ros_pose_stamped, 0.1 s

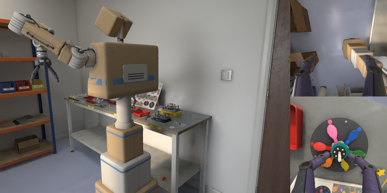R 464 -466 64, 0 0 -100, 98 18 0, 46, tips 0 -31 146, 0 32 146. L 335 351 381, 0 0 -100, 0 -100 0, 126, tips 0 75 146, 0 -74 147. Base. Camera -924 749 501, 69 -70 -19, -72 -70 -1
right_pose: {position: {x: 0.4642, y: -0.4663, z: 0.0644}, orientation: {x: -0.640, y: -0.768, z: 0.000, w: 0.001}}
right_gripper: {position: 0.0463}
right_thumb: {thumb_x: 0.0000, thumb_y: -0.0309, thumb_z: 0.1463}
right_index: {index_x: 0.0000, index_y: 0.0320, index_z: 0.1465}
left_pose: {position: {x: 0.3350, y: 0.3505, z: 0.3808}, orientation: {x: -1.000, y: 0.000, z: 0.001, w: 0.001}}
left_gripper: {position: 0.1261}
left_thumb: {thumb_x: 0.0000, thumb_y: 0.0746, thumb_z: 0.1460}
left_index: {index_x: 0.0000, index_y: -0.0740, index_z: 0.1466}
base: {forward: 0.0000, left: 0.0000, turn_left: 0.000}

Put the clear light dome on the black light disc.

right_pose: {position: {x: 0.4601, y: -0.4705, z: 0.0933}, orientation: {x: -0.632, y: -0.775, z: 0.001, w: 0.001}}
right_gripper: {position: 0.0456}
right_thumb: {thumb_x: 0.0000, thumb_y: -0.0315, thumb_z: 0.1463}
right_index: {index_x: 0.0000, index_y: 0.0310, index_z: 0.1464}
left_pose: {position: {x: 0.3350, y: 0.3507, z: 0.3807}, orientation: {x: -1.000, y: 0.000, z: 0.001, w: 0.001}}
base: {forward: -0.0001, left: 0.0000, turn_left: 0.000}
